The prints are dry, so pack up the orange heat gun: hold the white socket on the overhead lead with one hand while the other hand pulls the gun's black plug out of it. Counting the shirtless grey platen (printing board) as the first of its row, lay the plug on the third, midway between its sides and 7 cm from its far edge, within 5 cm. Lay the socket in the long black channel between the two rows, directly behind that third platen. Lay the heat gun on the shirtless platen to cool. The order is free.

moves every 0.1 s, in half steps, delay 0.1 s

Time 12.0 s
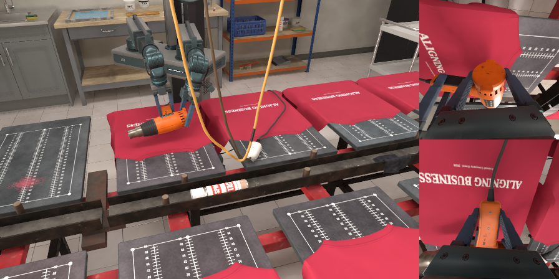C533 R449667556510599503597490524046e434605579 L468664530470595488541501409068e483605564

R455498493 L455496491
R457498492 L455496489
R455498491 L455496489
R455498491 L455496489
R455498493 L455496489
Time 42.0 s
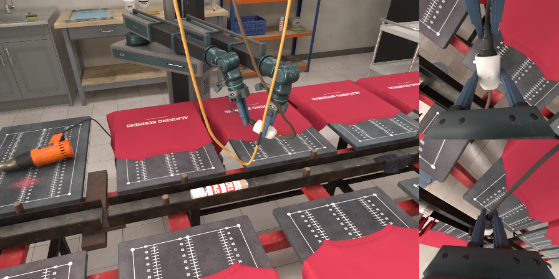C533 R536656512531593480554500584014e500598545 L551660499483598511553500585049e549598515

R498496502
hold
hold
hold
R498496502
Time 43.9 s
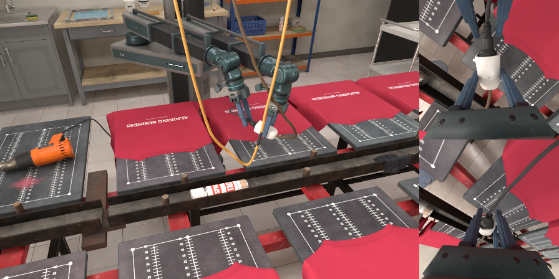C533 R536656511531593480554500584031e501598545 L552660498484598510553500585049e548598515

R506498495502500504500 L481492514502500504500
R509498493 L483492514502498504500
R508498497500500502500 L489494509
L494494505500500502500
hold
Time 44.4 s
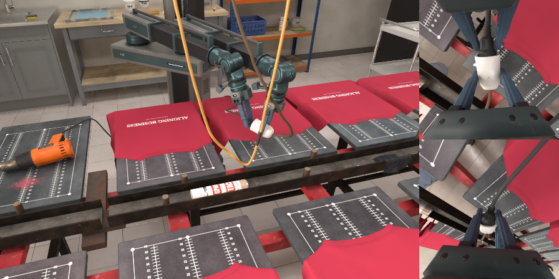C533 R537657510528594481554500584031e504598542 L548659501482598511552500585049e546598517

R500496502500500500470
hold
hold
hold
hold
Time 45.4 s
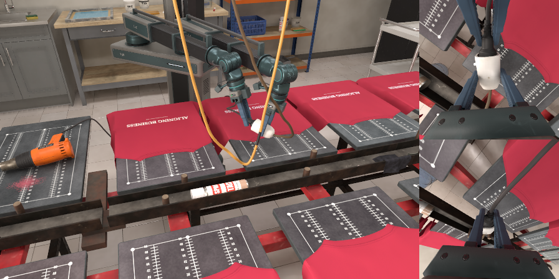C533 R536656511531593480554500584019e501598545 L550659499482598511553500585049e548598516

hold
L500494504
hold
L500494502
L500494502500500498500
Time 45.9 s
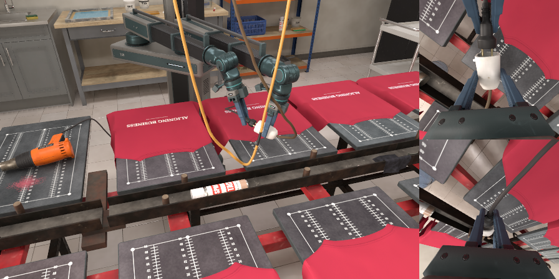C533 R534656512531593480554500584018e499598546 L552660498484598510553500585049e549598515

L504494498
L521494486
L541494474498502500500
L553494466498512500500
L553494464498522500500
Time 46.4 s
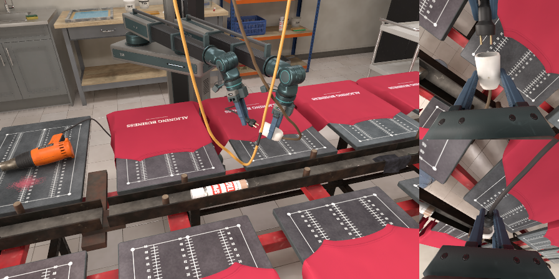C533 R534656512531593480554500584018e499598546 L557660495485598510554500584049e553598512

L537494472496530500500
L522494484496536500500
L515494488496538498500
R498496504 L513494489496538500500
L513494489496538500500
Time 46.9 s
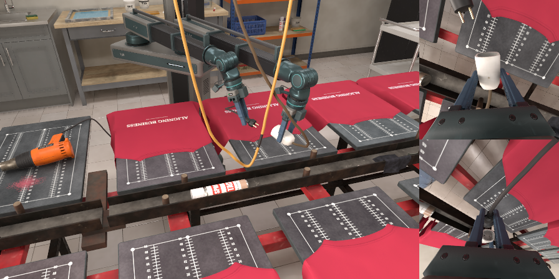C533 R534656512531593480554500584018e499598546 L566660488488599511577502563049e560598504

L515494486496538500500
L515494486496538500500
L515494486496538500500
L515494488496538500500
L515494488496538500500
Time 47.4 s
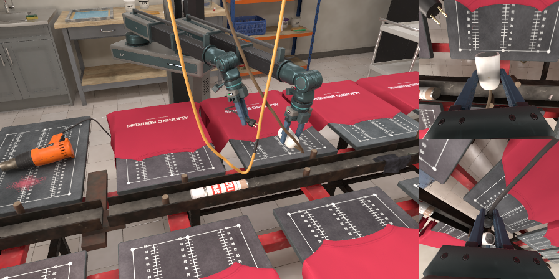C533 R534656512531593480554500584018e499598546 L571660484491599512595505532049e562598500

L515494486496538500500
L515494486496536500500
L513494487494536501500
L515494488494538501500
L515494488496538500500
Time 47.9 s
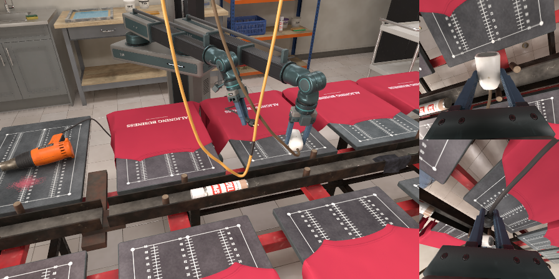C533 R534656512531593480554500584018e499598546 L574660480494599511600506501049e564598497

L515494486496538500500
L515494486496538500500
L515494486496538500500
L515494486496538500500
L515494486496538500500
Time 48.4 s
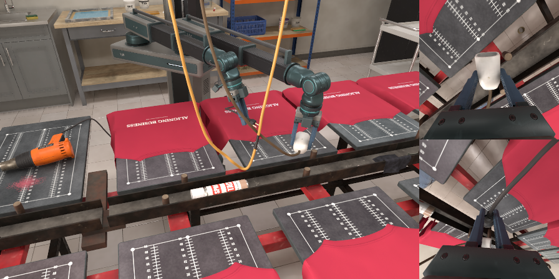C533 R534656512531593480554500584018e499598546 L579661476497600509592506462049e567598494

L513494487496538500500
L513494487496536500500
L515494486494538501500
L515494486494538501500
L513494487496536500500
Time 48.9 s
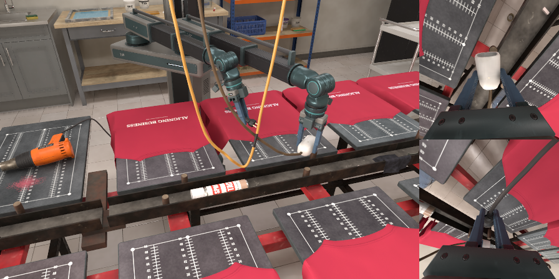C533 R534656512531593480554500584018e499598546 L583661472500600505573504432049e569598491

L513494487496538500500
L515494486496538500500
L515494486496538500500
L513494487496538500500
L513492487496536500500
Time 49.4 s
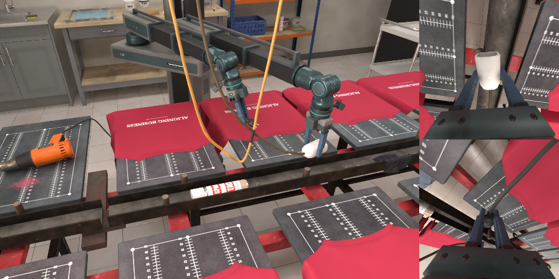C533 R534656512531593480554500584018e499598546 L587661468501600502545501410049e572598489

L511492489496530500500
L507492493498522500500
hold
L500492502500504500500
hold
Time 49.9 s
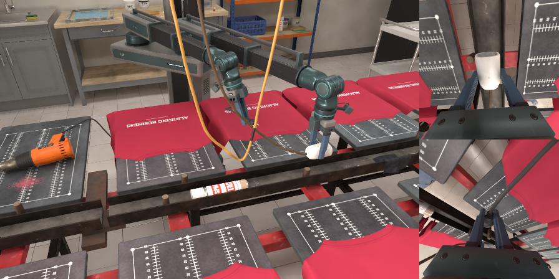C533 R534656512531593480554500584018e499598546 L589661465501600500526500403049e575598488

hold
hold
L500492496
L501492492
hold
hold
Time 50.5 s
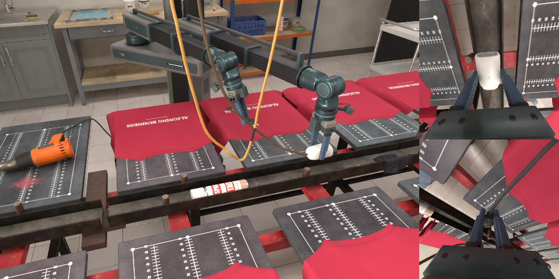C533 R534656512531593480554500584018e499598546 L590661464501600500525500403049e575598487

L498492502
hold
L500494502
R498504502e502510498 L500502502e504510500
R498520502e502526498 L500518502e504526500
R500538502e504538496 L498536502e502538500
R500550502e507546493 L498546502e502546500
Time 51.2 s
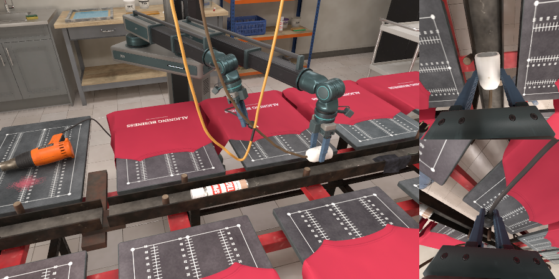C533 R534660512531593480554500584018e499600546 L590664464500600500525500403049e575600487

R498554502e509546493 L498552502e502546500
R498552502e505544493 L498550502e504544498
R500546502e504544498 L500548502e504544498
R500536502e496544502 L500538502e504544498
R498520502e496528502 L500520502e502528500
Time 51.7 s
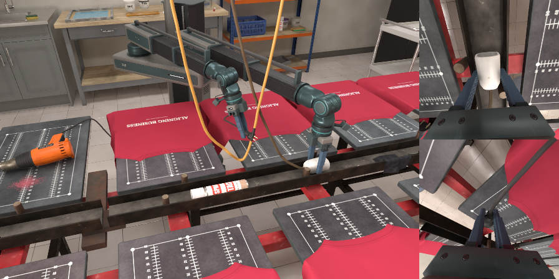C533 R534673512530593480554500584018e500612545 L590677464500600500525500403049e575612487

R498502502
hold
hold
hold
L498494502500500500510
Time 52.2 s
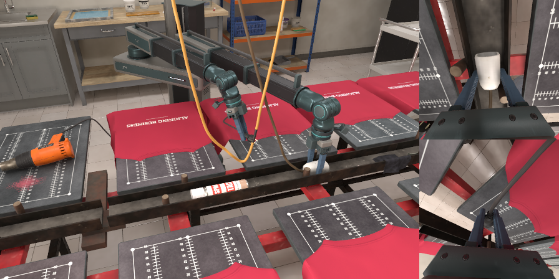C533 R534675512531593480554500584018e499616546 L590679464500600500525500403049e575616487

L500494502500500500505
hold
hold
hold
hold
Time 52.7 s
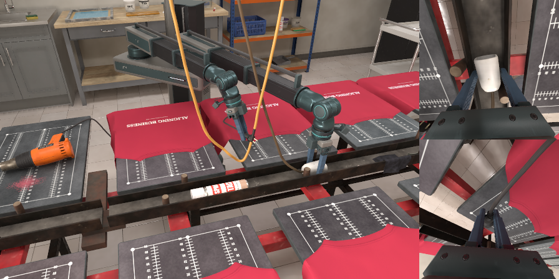C533 R534675512531593480554500584018e499616546 L590679464500600500525500403054e576616487

hold
hold
R498494502 L498492502
R498484502e502488498 L498482502e500488500
R498468502e502472498 L498466502e500472500
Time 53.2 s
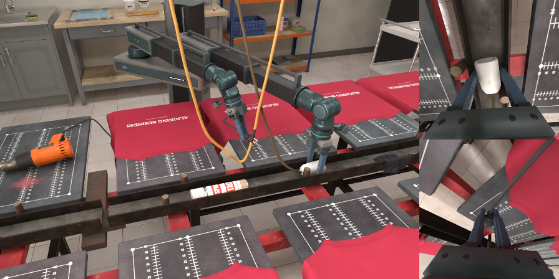C533 R534674512531593480554500584018e499616546 L590679464500600500525500403054e576616487

R500450502e500460500 L498450502e500460500
R500442502e498454500 L498440502e502454500
R498440502e498454500 L500438502e502454498
R498446502e502456498 L500444502e502456498
R500460502e506462495 L500456502e502462500
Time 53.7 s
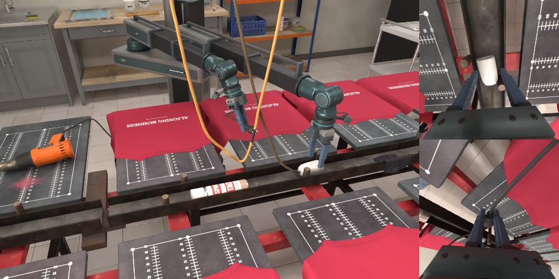C533 R534663512532593479554500584018e499606546 L590668464500600500525500403054e575606487

R500478502
hold
hold
hold
R498494502 L498492502
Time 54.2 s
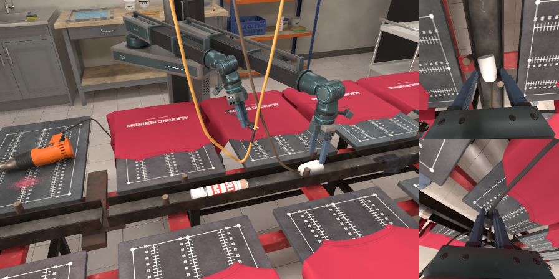C533 R534660512531593480554500584018e499601546 L590664464500600500525500403054e576601487

L500492504500500498500
R510492501500504498500 L520492516501500492500
R522492502499508494500 L544492532502500484500
R538488502501512490500 L570490551505500475500
R548486501501516488500 L587484563507500469500
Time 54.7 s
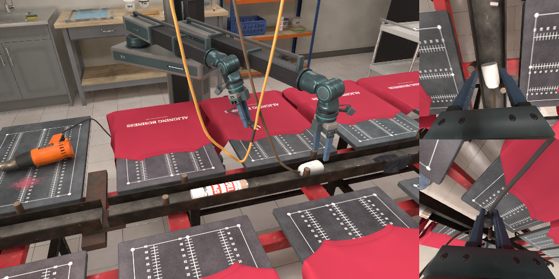C533 R538659512532592479557499582018e501601546 L596664469508600502525499403054e576601489

R552486501499518488500 L596480570509500467500
R552484499499518486500 L598474570508500465500
R552484499499518486500 L598468568508498465500
R552484501499516486500 L596464568508498465526
R552484501499516486500 L594460569508500465500
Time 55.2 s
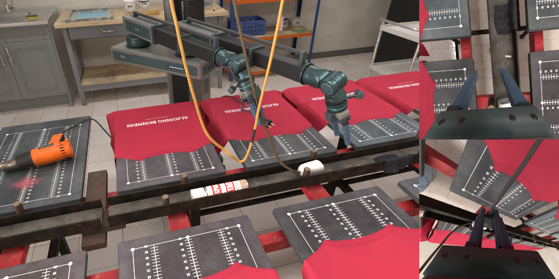C533 R552656512539588473569491571018e509601548 L622659487538592510526500403054e582601501

R550482499501518486500 L592456569508500465500
R552482499501518486500 L589452565509500467500
R552482499499518488500 L589448565509500467500
R550482499499518488500 L589444565509500467500
R550482501499516488500 L587442563509500467500
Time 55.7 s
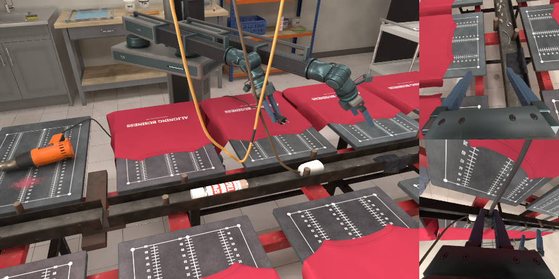C533 R566653511544583466579482559018e519601551 L647649505564575517526500403080e588601513

R542484500499514488500 L572448551505500473500
R530486499499512492500 L553458541504500479500
R516490500499506494500 L529472523503500488500
hold
hold
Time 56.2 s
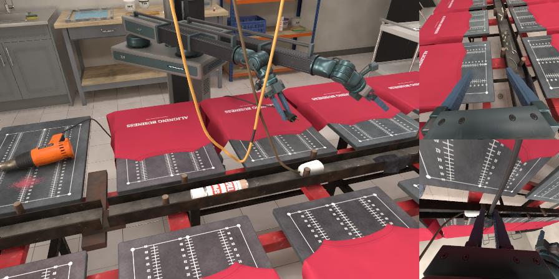C533 R575651511546579461583477551018e527601554 L661640515576562520526499403080e595601522

R498496502500500500500
R498496502
R498498502
R498506500e504510498 L498504502e502510498
R498520500e504526498 L498518502e504526498
R498534500e504538496 L500534502e504538498
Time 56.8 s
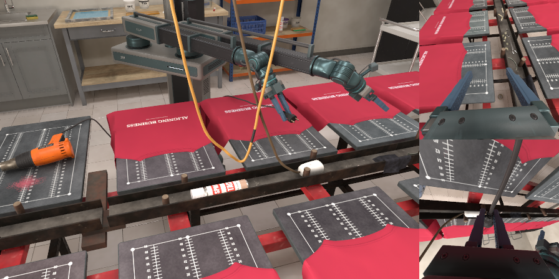C533 R575653511547579461583477551018e527602554 L661641516577561520526499403080e595602522

R500546502e506544495 L500544500e506544497
R500554502e511546491 L498552500e508546497
R500552502e509544493 L498550502e508544499
R498548502e504544496 L498544502e504544500
R498546502e502544498 L498542502e504544498
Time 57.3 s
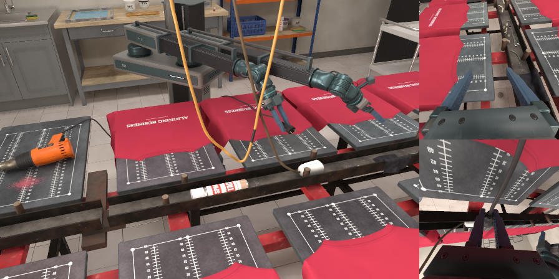C533 R575665511546580462583477551018e528613553 L661654515575563520526499403080e595613522

R498546502e504544498 L498544502e504544498
R498548500e504544496 L500546502e506544497
R498548502e504544496 L500544500e504544498
R498546502e504544498 L498542500e504544498
R498542502e500544500 L498538502e500544498
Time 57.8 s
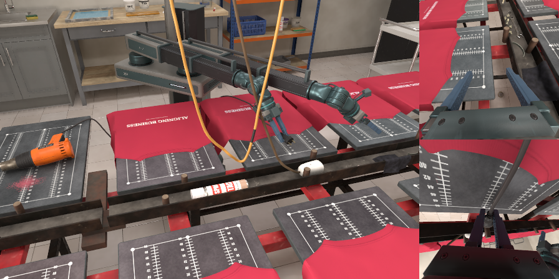C533 R575678511546580462583477551018e527626553 L661667515575563520526499403080e596626522

R498530500e498540502 L498526502e498540496
R498514500e500522500 L498512500e500522496
L498498500
hold
R500494502
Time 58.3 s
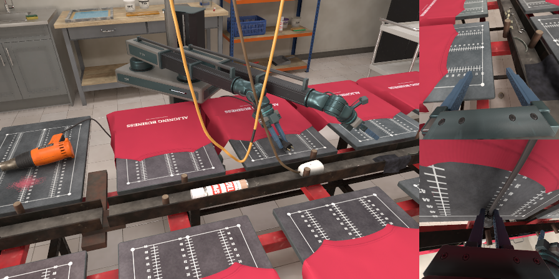C533 R575684511547579461583476551018e527634554 L661673515577561520526500403080e595634522

hold
R500496502500500500518
hold
hold
hold
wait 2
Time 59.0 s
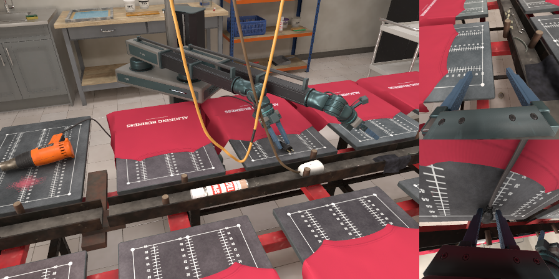C533 R575684511547579461583476551035e527634554 L661672515577561520526499403080e595634522

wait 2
R496494498 L498492502
R496484498e500488496 L498482502e502488498
R496468500e502472496 L498468500e504472498
R498452502e502460500 L498450502e502460496
R498442502e498456502 L500440502e500456496
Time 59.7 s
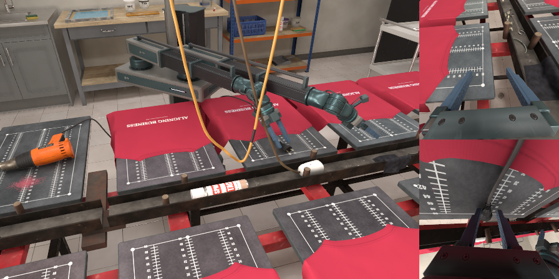C533 R575681511547579461583476551036e527631554 L661670515577561520526500403080e595631522

R500436502e498454502 L500434500e498454496
R500440502e500456502 L498440500e500456496
R500442502e502456500 L498442502e500456498
R498444500e502456498 L498442502e502456498
R498442500e502456498 L500442502e502456498
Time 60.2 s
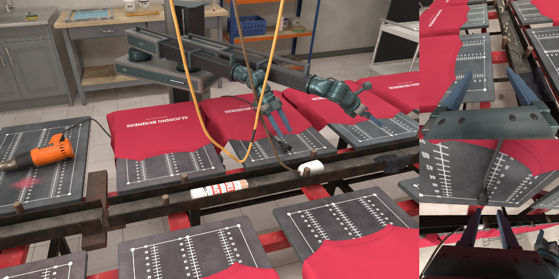C533 R575668511548578460582476551036e526618555 L661657515578560520526500403080e594618522

R498450500e504456496 L498450502e506456497
R498462502e509462493 L498462502e508462499
hold
hold
hold
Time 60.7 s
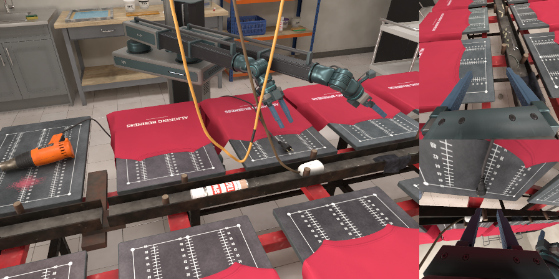C533 R575658511547579461583477551036e527608554 L661647516577561520526499403080e595608522

hold
hold
hold
hold
hold
